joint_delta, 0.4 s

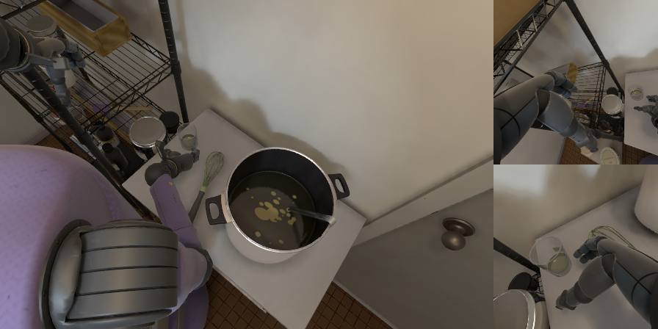R joints 2 9 -23 83 -32 -55 146, 469 -238 71, 72 29 -63, 10 -94 -33, 75, tips 17 -4 106, 26 87 107, 7 87 107. L joints 109 0 -94 100 72 -89 100, 407 -79 484, 0 0 -100, -100 0 0, 83, tips 17 11 104, 26 -92 107, 7 -92 107. Torso joints 631. Camera -13 -354 916, 44 -12 -89, -9 -99 9

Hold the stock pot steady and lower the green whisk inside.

R482478534568652395445473t500513501i500485500m500485500
